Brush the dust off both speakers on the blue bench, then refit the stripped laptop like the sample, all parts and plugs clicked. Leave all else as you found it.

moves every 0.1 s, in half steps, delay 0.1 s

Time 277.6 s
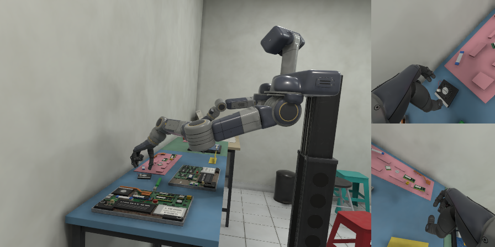C506 R527567642500600500407500537014t517527606i518567608m506544574r490540566l478539559e629503643 L455590542500600500589500454059t515489624i524414626m506416626r490460566l479461560e514536460

L507498501500570500500t500494500i500502500m500502500r500500498l500500498
L507498501500570500500t500499500i500501500r500500499l500500499
L507498501501570502500t500502500i500503500m500500499
L507500501500570500500m500499500r500500501l500500501
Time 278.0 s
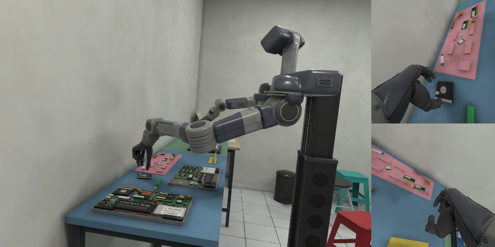C506 R527567642500600500407500537014t517527606i518567608m506544574r490540566l478539559e629503643 L456590543499600500553500415054t515486624i524415626m506418626r490460565l479461559e515537457

L507502501500568500500
L507502501501560502500e492490547
L507502501501540502500
L504502498500520500500
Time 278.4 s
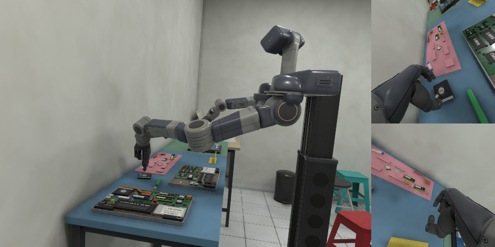C506 R527567642500600500407500537014t517527606i518567608m506544574r490540566l478539559e629503643 L457591543499600501510501400057t515489624i523417626m506417626r490460566l478461560e514537464

hold
L503500496498502501500
hold
hold
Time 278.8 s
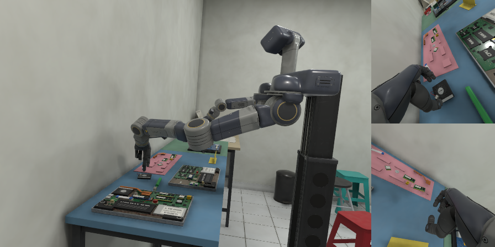C506 R527567642500600500407500537014t517527606i518567608m506544574r490540566l478539559e629503643 L458591543500600500504500400057t515489624i523417626m506417626r490460566l478461560e514537467

L501502497
L501516497503500501500
L501534497504502500500
L501538497
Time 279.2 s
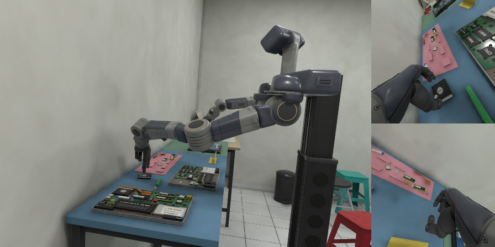C506 R527567642500600500407500537014t517527606i518567608m506544574r490540566l478539559e629503643 L457594543499600501504501400057t515489624i523417626m506417626r490460566l478461560e514537467

L502532499
L502520499
L501510497
hold
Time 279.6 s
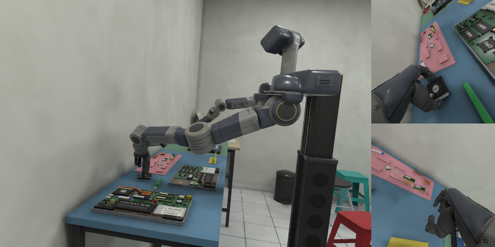C506 R527567642500600500407500537014t517527606i518567608m506544574r490540566l478539559e629503643 L457600543499600502503502400057t515489624i523417626m506417626r490460566l478461560e516540470

L503502496
hold
hold
Lt501495500i500502500m500503500
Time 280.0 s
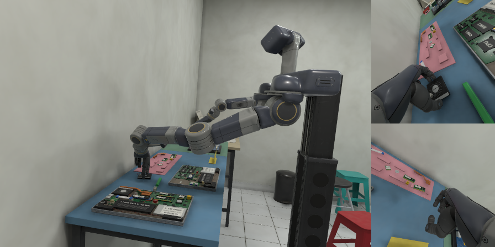C506 R527567642500600500407500537014t517527606i518567608m506544574r490540566l478539559e629503643 L457600543499600502503502400057t515489624i523417626m506417626r490460566l478461560e516541470

Lt501492500i500504500m500504500r500500498l501500499
Lm500504499l501500498
L503500496t500492500m500504499r500500498
Lr499499498l500500498
Li500504500
hold
